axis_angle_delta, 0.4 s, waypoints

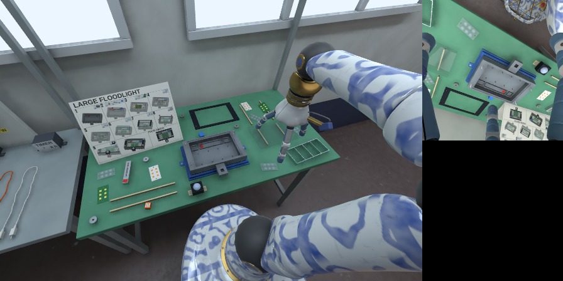R 305 -192 1102, 0 0 -100, 0 100 0, 142, tips 0 -82 147, 71 41 147, -71 41 147. Base. Camera 13 128 1538, 61 -19 -77, -29 -96 0

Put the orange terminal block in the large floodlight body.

position: 2.9 5.3 -3.6; rotation: 0.00 0.01 -1.00 16.3; gripper: 11.8; thumb: 0.0 1.5 0.0; index: -1.4 -0.8 0.0; middle: 1.4 -0.8 0.0
base: 0.0 0.0 0.0
